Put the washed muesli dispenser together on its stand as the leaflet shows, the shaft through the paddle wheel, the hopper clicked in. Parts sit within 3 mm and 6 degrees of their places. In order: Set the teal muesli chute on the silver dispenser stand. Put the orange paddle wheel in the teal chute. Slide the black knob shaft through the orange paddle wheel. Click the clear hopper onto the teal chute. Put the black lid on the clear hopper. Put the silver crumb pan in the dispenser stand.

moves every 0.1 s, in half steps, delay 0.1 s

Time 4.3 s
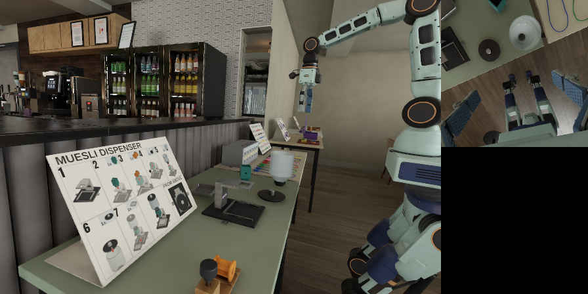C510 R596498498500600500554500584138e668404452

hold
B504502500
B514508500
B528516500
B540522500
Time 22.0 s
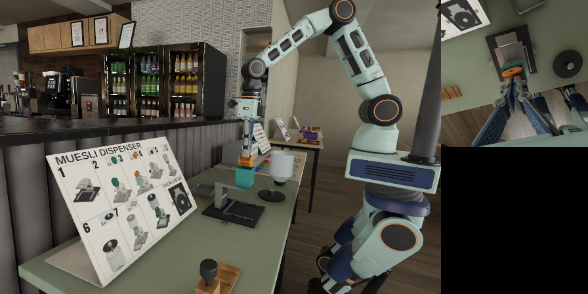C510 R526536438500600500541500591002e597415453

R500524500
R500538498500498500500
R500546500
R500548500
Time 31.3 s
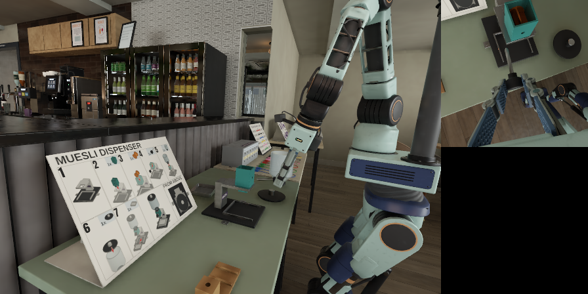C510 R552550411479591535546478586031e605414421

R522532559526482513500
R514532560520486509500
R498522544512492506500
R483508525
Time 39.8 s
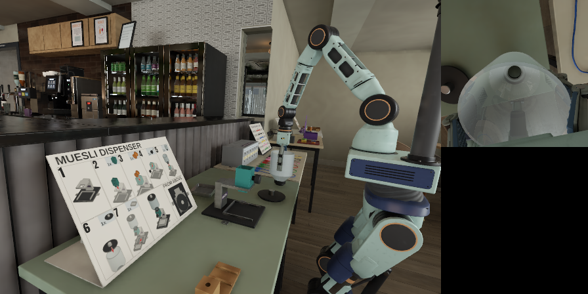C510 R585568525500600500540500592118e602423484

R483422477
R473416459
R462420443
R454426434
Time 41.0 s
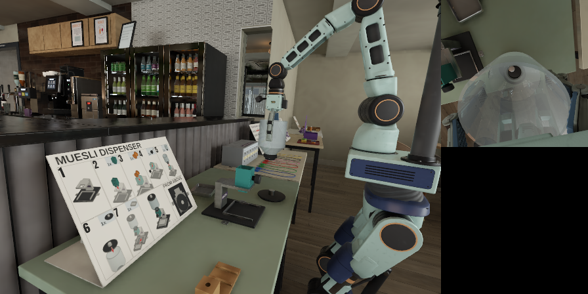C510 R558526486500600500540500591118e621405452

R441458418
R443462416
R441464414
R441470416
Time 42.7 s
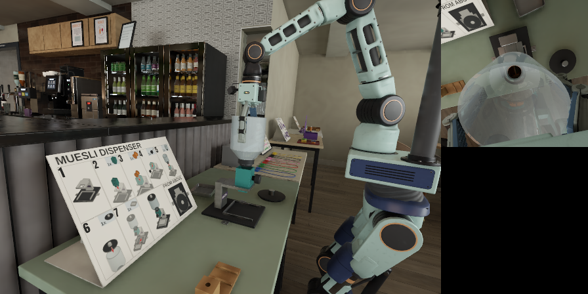C510 R526523439500600499540501592118e603411440

R498506502
R500508502
R500512500
R500516500
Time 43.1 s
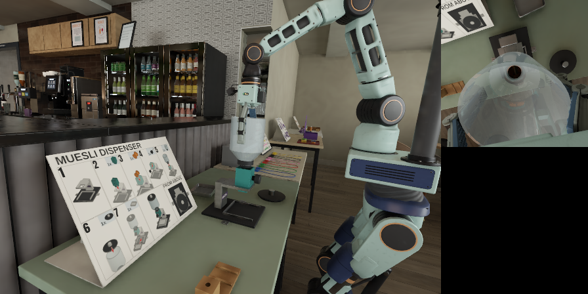C510 R525525439500600499540501592118e602412440

R500518500
R500520500
R500522500
R498528500
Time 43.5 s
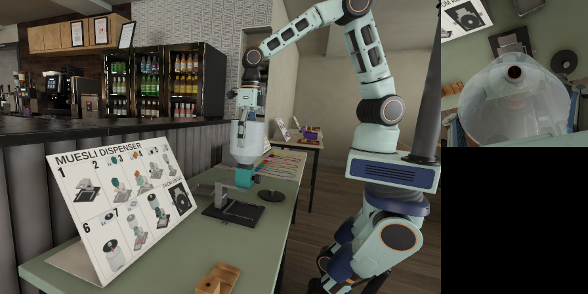C510 R525527439500600499540501592118e601412440

R498530500
R498526502
R498518502
R498508502
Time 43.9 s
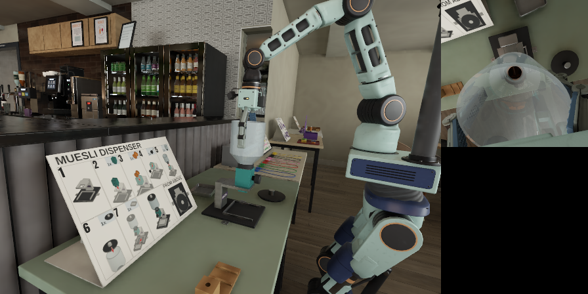C510 R525528439499600499539501592118e600413440

R500498500
R500492500
R500490500
hold
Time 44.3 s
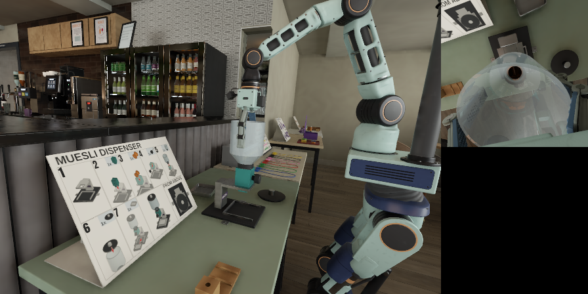C510 R525528439500600499540501592118e601413440

hold
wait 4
R502496500
hold
hold
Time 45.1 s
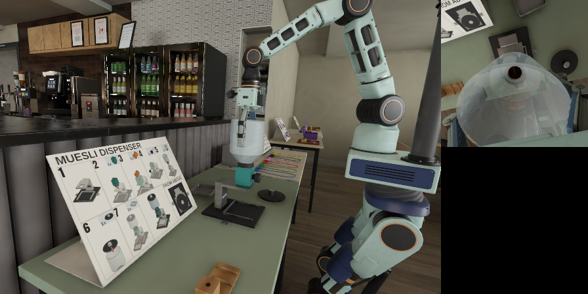C510 R525527439500600499540501592118e601412440

hold
R500504500
R500510500500500500520
hold
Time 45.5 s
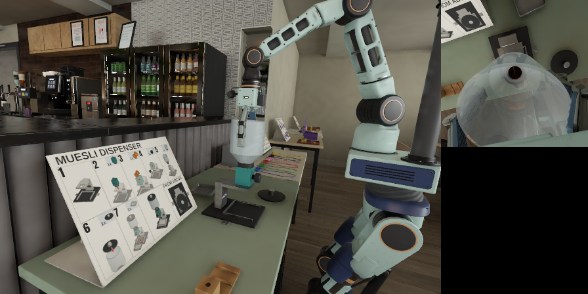C510 R525527439500600499540501592118e601412440

hold
hold
R502500500
R514496496
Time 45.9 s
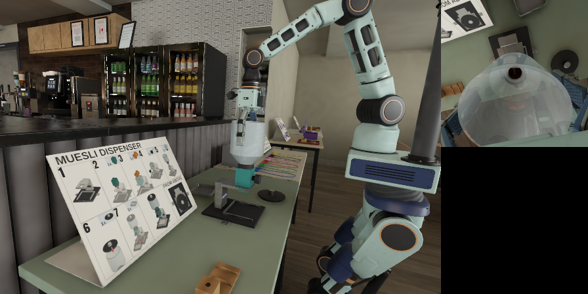C510 R525528439500600499540501592138e601412440

R526490489
R541482481
R553478476
R557474474
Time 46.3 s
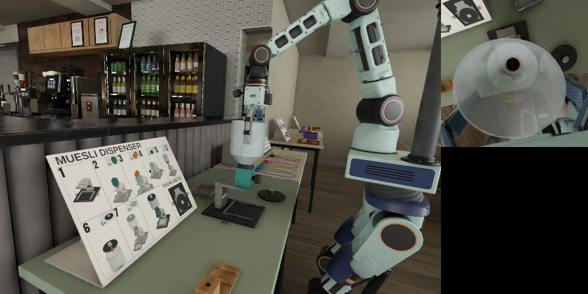C510 R532525436500600499540501592138e606410440

R559476480
R562488498500498498500
R565502520500496498500
R556524552500492498500
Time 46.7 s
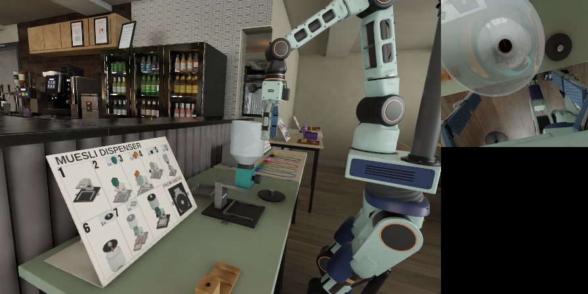C510 R545521434499600499539501592138e619405441

R545544577500490498460
R537556589500490500460
R533562589500490500460
R527564585500490500460
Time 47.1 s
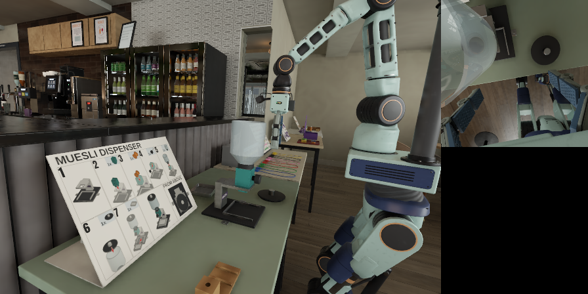C510 R555531450499600499532501595124e623404444

R523568581502488500460
R523572579502488500460
R521576575502490500461
R516582569502490500500
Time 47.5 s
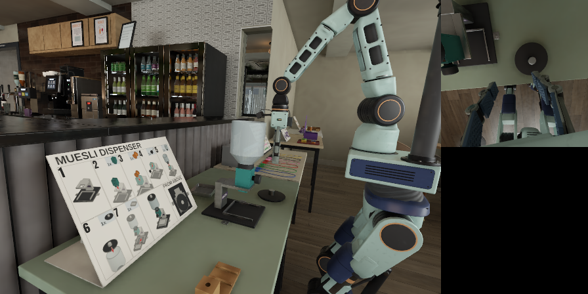C510 R560546468500600499524501597067e613407449

R512588562502490500500
R510590548502490500500
R507586532502492502500
R502566514502496502500
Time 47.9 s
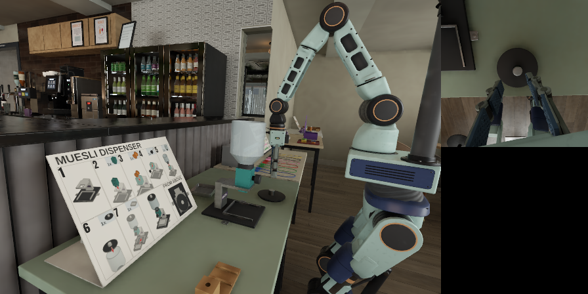C510 R563566480501600499517501599050e598416459

R502542504
R500518500
R500506500
hold
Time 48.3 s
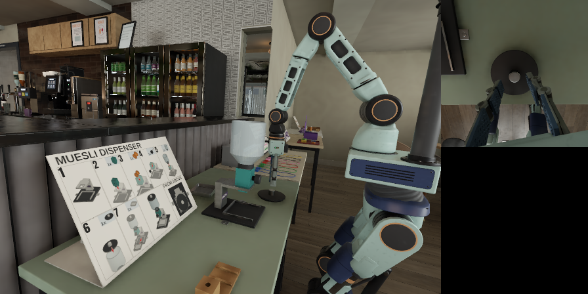C510 R563574481500600500515500599050e590422465

hold
R500510498
R500524498
R500540500
R500546500500498500500
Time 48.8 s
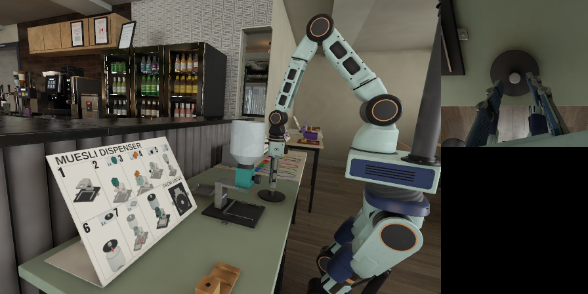C510 R563576481500600500515500599050e588423466

R502538500
R500524500
hold
R500502500
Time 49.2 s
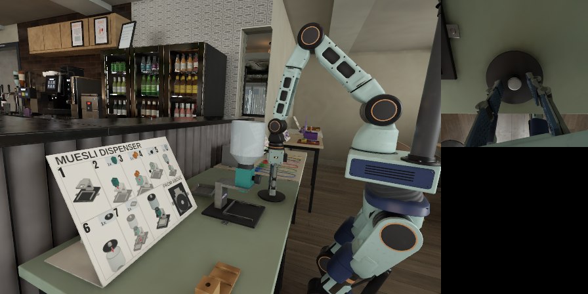C510 R563584481500600500515500599050e583429469

R500500500500500500460
hold
hold
hold
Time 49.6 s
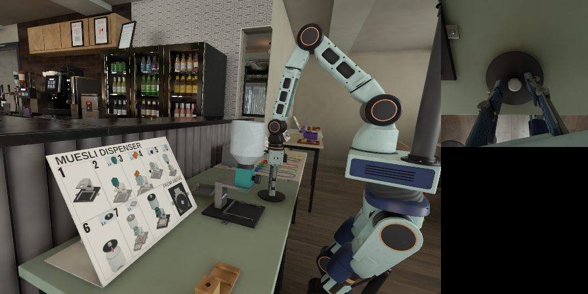C510 R563585481500600500515500599040e583430470

hold
hold
hold
hold
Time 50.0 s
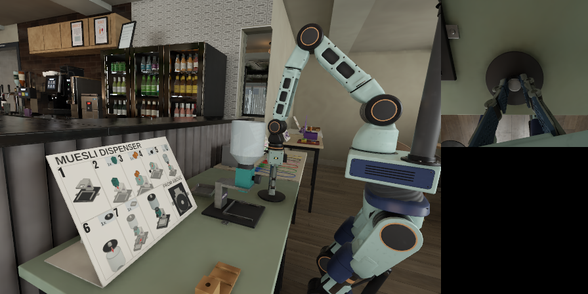C510 R563585481500600500515500599026e583430470

R500486500
R502466500
R506438496500502500500
R508414490500504500500
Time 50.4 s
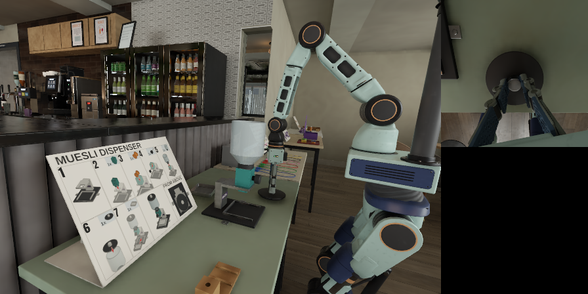C510 R563581481500600500515500599026e585427468

R513400484500506500500
R515394477500506500500
R517394473500506498500
R515394469500508498500
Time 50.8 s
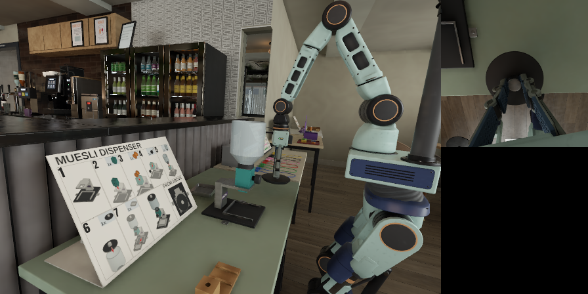C510 R566561478499600500518500598026e602413457

R511396468500508498500
R509396464498506498500
R505396462498506498500
R499396460500508498500
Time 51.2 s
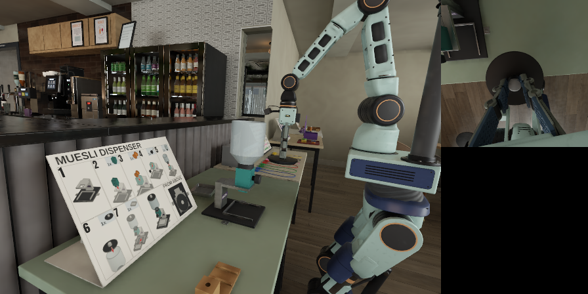C510 R568538471499600500523500597026e626404449

R491396458500508498500
R483400457498506500500
R472402455498506500500
R462408453500508498500
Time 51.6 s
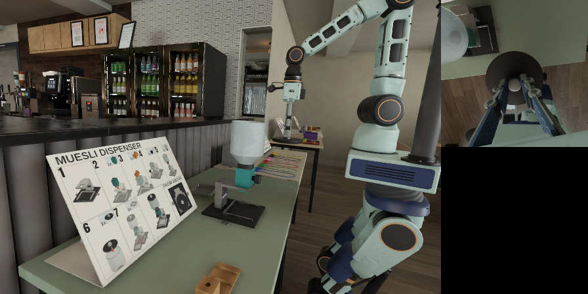C510 R567515462499600500529500596026e643402445

R448414452500508498500
R436422452498506500500
R422434455498506500500
R410448455500506500500
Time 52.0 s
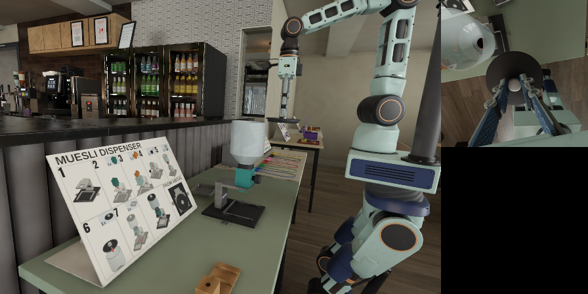C510 R557496452500600500534500594026e642402445

R401468459500508500500
R397484463498508502500
R399508471498506502500
R413528481e418524489
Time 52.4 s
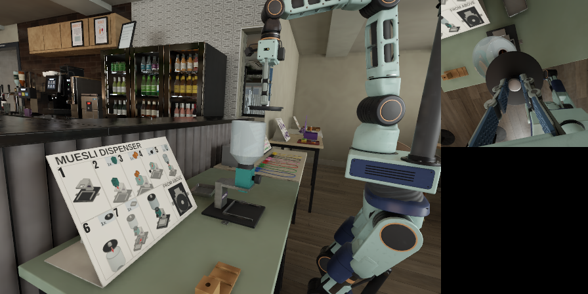C510 R537488443501600499539500592026e623404444

R446536490500502502500
R480532497
R498518502
hold
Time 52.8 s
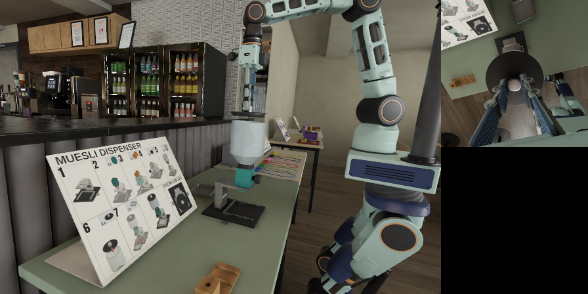C510 R524495440501600499540500591026e611408442

hold
R502504500
R502508500
R502508498
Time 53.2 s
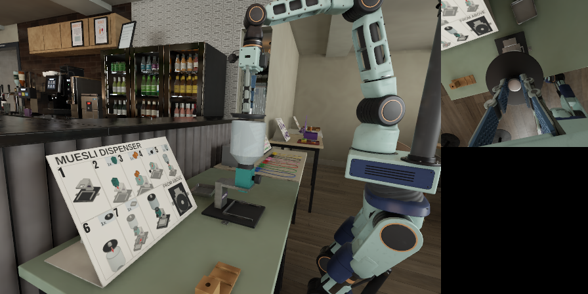C510 R524496440500600499540501591026e611408442

R502508498
R502512498
R502516500
R500518500
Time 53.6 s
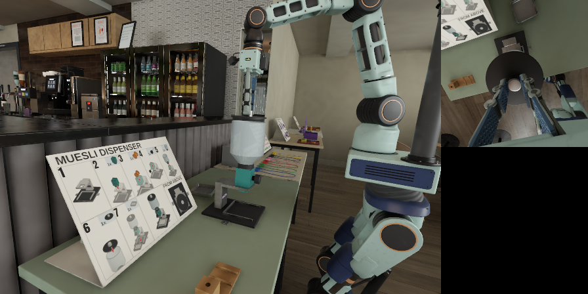C510 R525498439500600499540501591026e611408442

R500516500
R500512500
hold
hold
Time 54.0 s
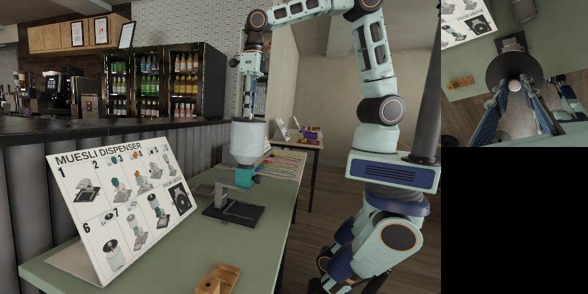C510 R525500439499600500540501591026e611408442

R500504500
R500496500
R502490500
R504488498
hold
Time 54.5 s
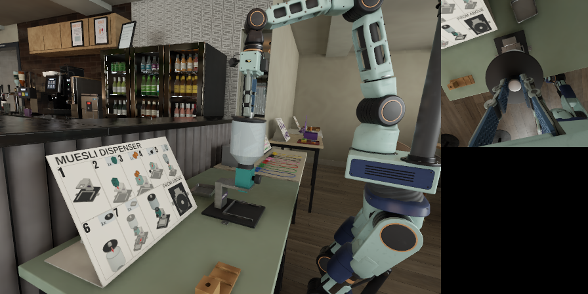C510 R525499439500600499540501591026e611408442

hold
hold
R500498502500500496500
R498498502498500494500
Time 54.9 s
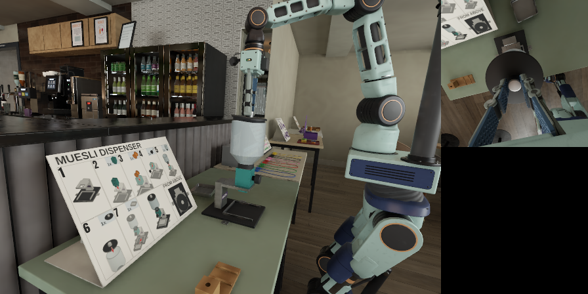C510 R526498439500600499540501591026e611408442

R496502500496500492500
R498502500496500490500
R498506500
R500510500
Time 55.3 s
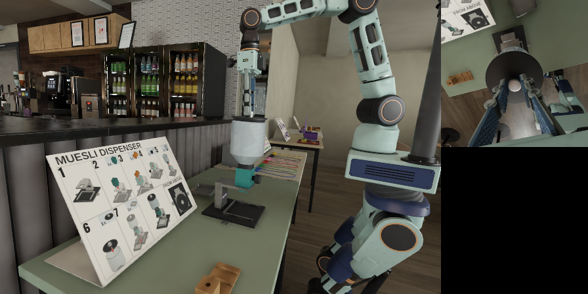C510 R525498439507600497540500591026e607410443

R500512500500500500500
R500510500
R500506500
hold
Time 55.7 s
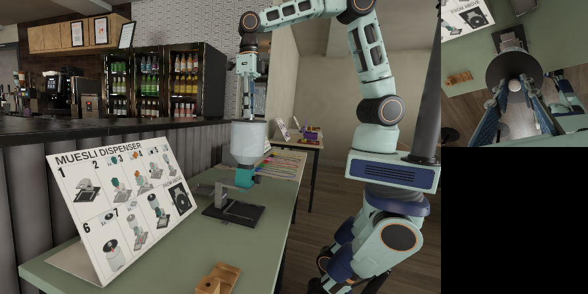C510 R525501439507600497540500591026e606410443

hold
R500500500500500500518
R500498500
R500484500
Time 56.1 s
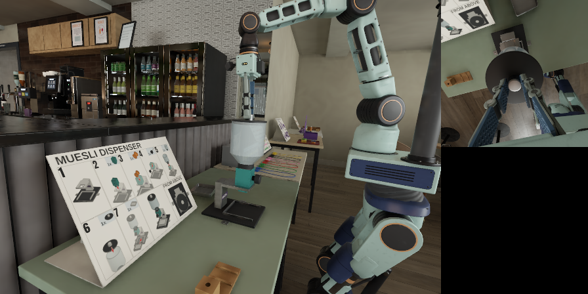C510 R525501439507600497540500591030e606410443

R500468502
R496448512500494502500
R493438526498488504500
R486460553496478508500
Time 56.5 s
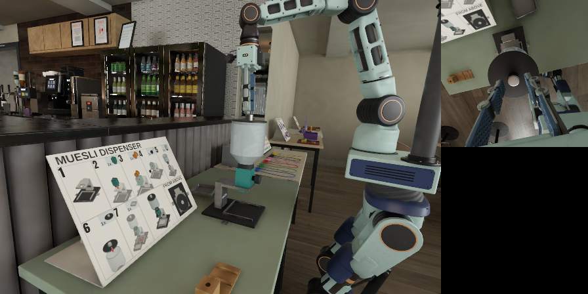C510 R524492441506600497538501593044e607410443

R480496573494468512500
R479526577492464512500
R478540573492464512500
R480550567494464514500
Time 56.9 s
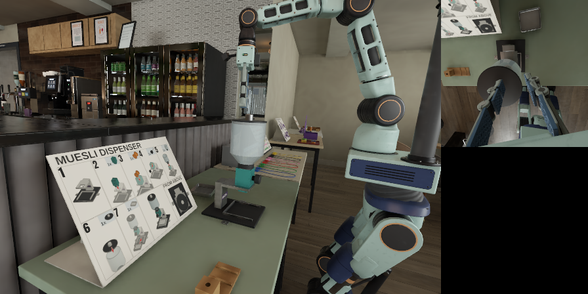C510 R520493456499600492515508599044e608409448

R480556563494464514500
R482558559494464514500
R482562557494464514500
R482564555495464516500
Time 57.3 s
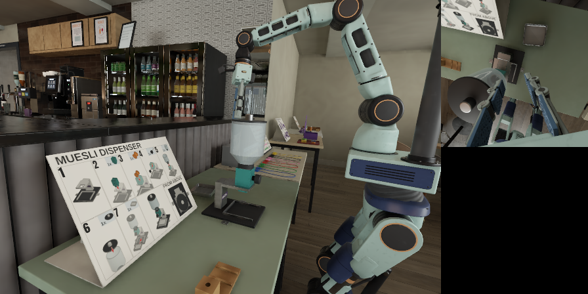C510 R516505469492599486487513598044e604412454

R484564551494464514500
R486568549494464514500
R484568547494464514500
R486570547494464514500
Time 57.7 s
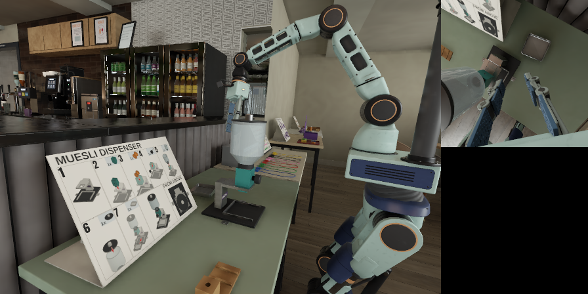C510 R513519480487597479460514590044e598416463

R484572545494464514500
R485574541495464516500
R485574541495464516500
R487574536494466514500
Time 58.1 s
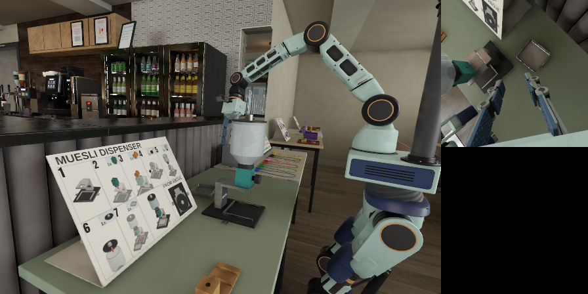C510 R509535489484594470435513575044e591425476

R485576535494466514500
R485578531494464514500
R487580528494464514478
R487582524494464514500e474580549
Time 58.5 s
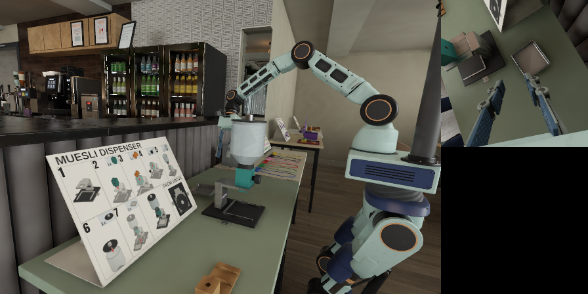C510 R506552497484591461416508554044e585439490

R487582518494466514500e473584543
R486584508494470514500e477584535
R486584500496476512500
R490566492498486506500
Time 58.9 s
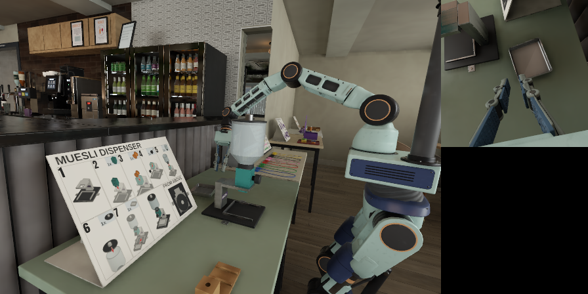C510 R503570500486587453405502532022e580458499

R494540486500494502500
R498516490
hold
hold
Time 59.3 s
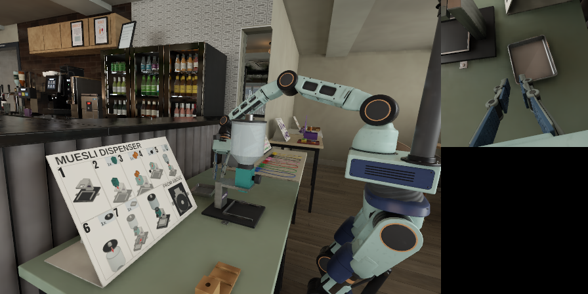C510 R502578498487587452404500527022e577467501

R500500500
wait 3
R500502500
hold
hold
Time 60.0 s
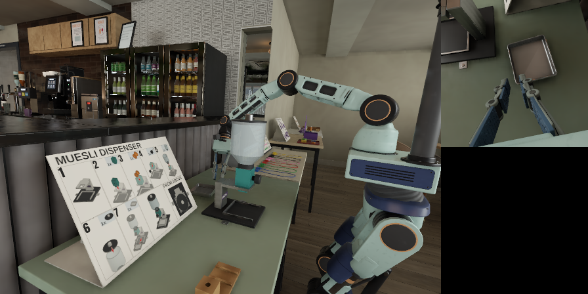C510 R502578498487587452404500527022e577467501

hold
R498510492
R495522484498502502500
R493534476
R493540476
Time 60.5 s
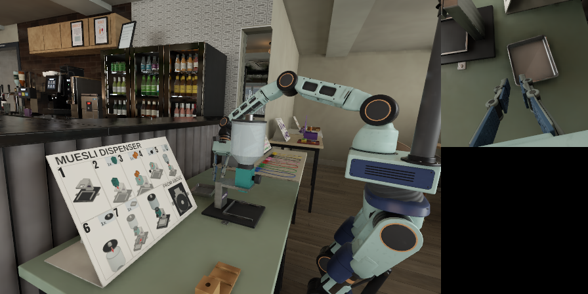C510 R502580496486586452404500528022e576468501

R495534480
R496522488
hold
hold
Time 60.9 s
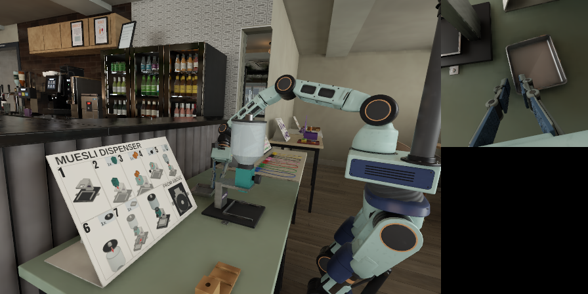C510 R500587492486586451404500528022e574472500

R500500500502500500478
hold
R500502500500500500500
hold
